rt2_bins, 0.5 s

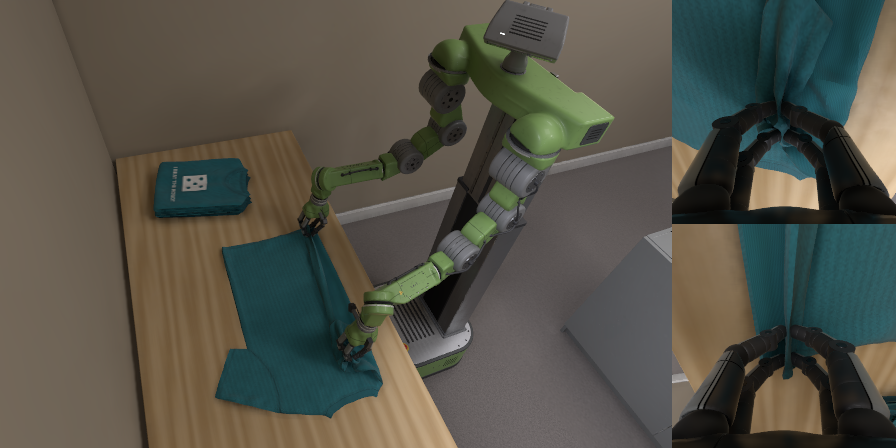R 503 -197 833, 17 0 -98, 98 -1 17, 0, tips 19 -3 147, 18 13 147, -18 12 147, -18 -3 145. L 552 306 838, 21 0 -98, -98 1 -21, 0, tips 18 2 147, 18 -14 147, -18 -6 148, -18 6 145. Base. Camera 925 829 2100, -31 -60 -74, -92 37 8

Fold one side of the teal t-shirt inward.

0 128 128 136 128 131 128 255 128 128 128 128 128 128 128 128 128 128 128 128 125 128 143 128 131 130 255 128 128 128 128 128 128 128 128 128 128 128 128 128 128 128
